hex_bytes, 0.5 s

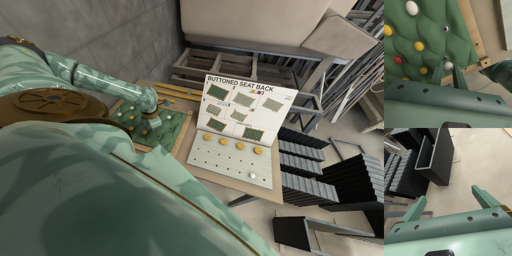R 398 823 -380, 71 67 22, 10 21 -97, 110. L -172 526 362, 0 100 -1, 49 -1 -87, 23. Base. Head 43 54. Camera 1478, 0 81 58, 100 0 0

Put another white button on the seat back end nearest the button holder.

8008008008008008000007CD7B384E800800800FFF800800800800800
